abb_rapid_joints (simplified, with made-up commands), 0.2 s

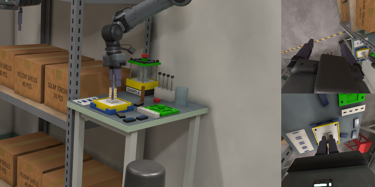R joints 15 26 -64 79 -65 -55 -2, 217 -158 882, -18 -10 -98, -84 -49 21, 11. L joints -3 -9 18 107 -34 -103 15, 392 279 1072, 0 0 -100, 0 -100 0, 94. Torso joints 736. Base. Camera -1610 219 1339, 94 -25 -25, -24 -97 8
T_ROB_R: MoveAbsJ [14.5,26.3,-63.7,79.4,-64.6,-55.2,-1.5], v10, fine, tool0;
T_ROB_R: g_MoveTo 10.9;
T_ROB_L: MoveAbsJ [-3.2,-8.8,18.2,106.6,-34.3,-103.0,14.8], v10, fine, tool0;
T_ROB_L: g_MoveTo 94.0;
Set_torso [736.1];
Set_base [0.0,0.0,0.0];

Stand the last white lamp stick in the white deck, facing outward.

T_ROB_R: g_MoveTo 6.9;
